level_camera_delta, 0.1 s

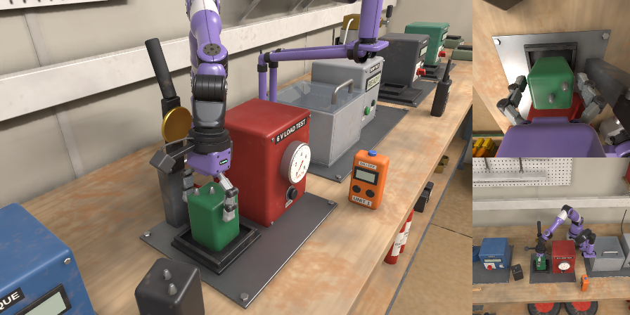R -65 350 463, -9 99 -12, -78 0 63, 82. Camera 1287, -2 48 88, 100 4 0

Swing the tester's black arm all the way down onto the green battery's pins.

R501493500500500500500
